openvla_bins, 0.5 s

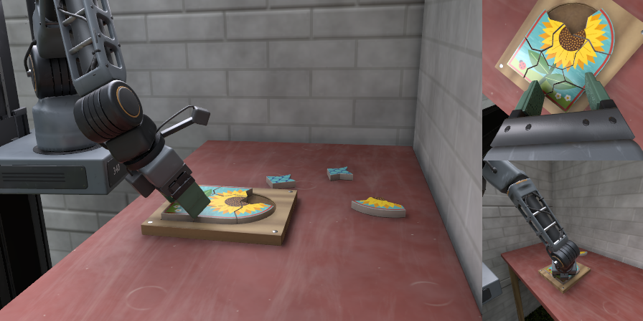R -90 60 753, 51 68 53, 55 22 -80, 71. Camera 1176, -3 -96 -29

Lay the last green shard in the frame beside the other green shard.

128 128 128 128 128 128 232
